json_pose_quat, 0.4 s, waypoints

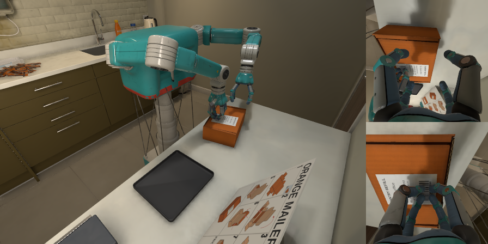R 421 -40 885, 5 1 -100, -88 48 -4, 16, tips 0 -15 123, 14 0 123, 0 15 123, -15 0 123. L 477 74 944, 11 -29 -95, 45 87 -21, 87, tips 0 51 123, 53 0 123, 0 -49 123, -49 0 124. Base. Camera 795 -690 1377, -55 60 -58, 75 66 -3
{"right": {"position": [0.421, -0.040, 0.885], "rotation": [0.024, -0.509, 0.861, -0.006], "gripper": 0.016, "thumb": [0.000, -0.015, 0.123], "index": [0.014, 0.000, 0.123], "middle": [0.000, 0.015, 0.123], "ring": [-0.015, 0.000, 0.123]}, "left": {"position": [0.477, 0.074, 0.944], "rotation": [0.087, 0.220, 0.963, -0.128], "gripper": 0.087, "thumb": [0.000, 0.051, 0.123], "index": [0.053, 0.000, 0.123], "middle": [0.000, -0.049, 0.123], "ring": [-0.049, 0.000, 0.124]}, "base": [0.000, 0.000, 0.000]}

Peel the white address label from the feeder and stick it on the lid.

{"right": {"position": [0.422, -0.040, 0.893], "rotation": [0.020, -0.509, 0.860, -0.008], "index": [0.015, 0.000, 0.123]}, "left": {"position": [0.446, 0.154, 0.963], "rotation": [0.078, 0.239, 0.960, -0.121], "gripper": 0.086, "thumb": [0.000, 0.050, 0.123], "index": [0.050, 0.000, 0.123], "middle": [0.000, -0.050, 0.123], "ring": [-0.050, 0.000, 0.123]}}
